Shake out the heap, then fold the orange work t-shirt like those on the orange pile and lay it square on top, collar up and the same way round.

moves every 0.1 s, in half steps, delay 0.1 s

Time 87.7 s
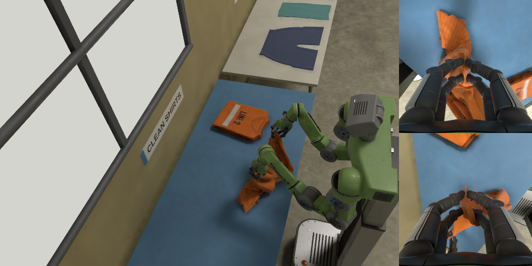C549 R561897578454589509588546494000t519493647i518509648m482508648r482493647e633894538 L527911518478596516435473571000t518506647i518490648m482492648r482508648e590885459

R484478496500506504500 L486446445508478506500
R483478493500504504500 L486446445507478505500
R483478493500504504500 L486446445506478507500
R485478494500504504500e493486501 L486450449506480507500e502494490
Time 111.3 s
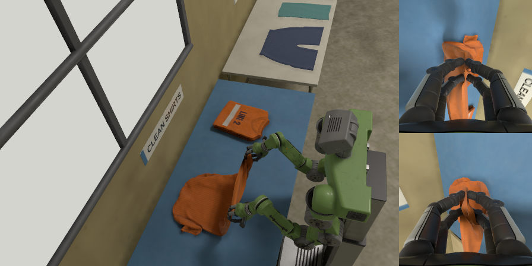C549 R522905544441578519574562476000t519493647i518509648m482508648r482493647e613906512 L492904450441578519426438525000t517506647i518490648m482492647r482508648e580909419

R549552481498500490500 L550552484498500490500
R551552482496500490500 L550552484496500490500
R550552484496500490500 L550552484496500490500
R550552484498500490500 L550552484498500488500
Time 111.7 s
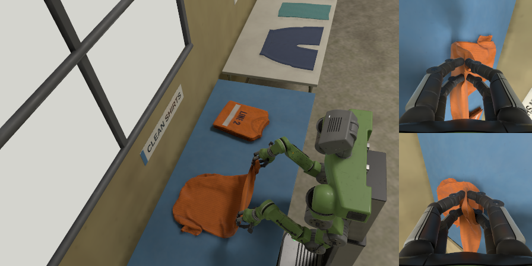C549 R532916540446583517579556474000t519493647i518509648m482508648r482493647e626908508 L502916447446583517422444526000t517506647i518490648m482492647r482508648e593910414

R550554484498500488500 L548552483498500488500
R550554484496500488500 L548552483496500490500
R548552483496500490500 L550554484496500490500
R550552484498500490500 L550554484498500490500
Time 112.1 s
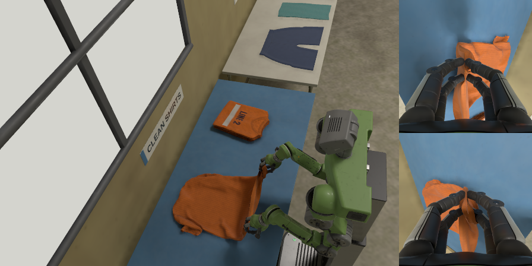C549 R543928537453587515583549473000t519493647i518509648m482508648r482493647e637907503 L513928443453587515417451527000t517506647i518490648m482492647r482508648e605910410

R549550486498500490500 L547550485498500490500
R545546486497500492500 L545544486497500492500
R536538487496500494500r500547460 L538536487498500495500
R520522493 L521522491
